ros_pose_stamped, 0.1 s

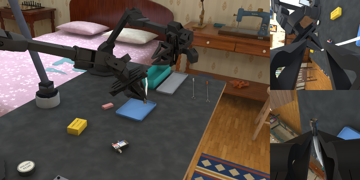R 454 -55 951, 55 41 -73, -78 -8 -62, 8. L 449 89 1041, -48 -82 -32, -2 38 -92, 28. Camera 676 -846 1373, -28 86 -43, 94 33 4
right_pose: {position: {x: 0.4543, y: -0.0551, z: 0.9514}, orientation: {x: -0.727, y: 0.580, z: -0.092, w: 0.354}}
right_gripper: {position: 0.0076}
left_pose: {position: {x: 0.4486, y: 0.0888, z: 1.0406}, orientation: {x: -0.128, y: -0.803, z: 0.542, w: 0.211}}
left_gripper: {position: 0.0280}

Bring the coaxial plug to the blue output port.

right_pose: {position: {x: 0.4385, y: -0.0279, z: 0.9590}, orientation: {x: -0.737, y: 0.525, z: -0.139, w: 0.403}}
right_gripper: {position: 0.0000}
left_pose: {position: {x: 0.4699, y: 0.0936, z: 1.0179}, orientation: {x: -0.124, y: -0.742, z: 0.636, w: 0.175}}
